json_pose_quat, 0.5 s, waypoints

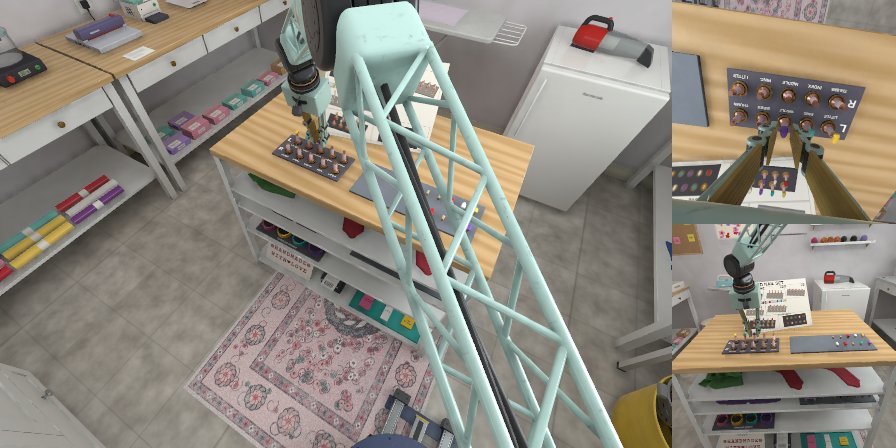R 790 764 74, 24 0 -97, 0 100 0, 26. Camera 44 248 778, 52 31 -80, 51 -86 0
{"arm": {"position": [0.790, 0.764, 0.074], "rotation": [0.122, 0.000, 0.993, 0.001], "gripper": 0.026}}

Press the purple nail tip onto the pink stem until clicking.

{"arm": {"position": [0.804, 0.764, 0.093], "rotation": [0.122, 0.001, 0.993, 0.002]}}
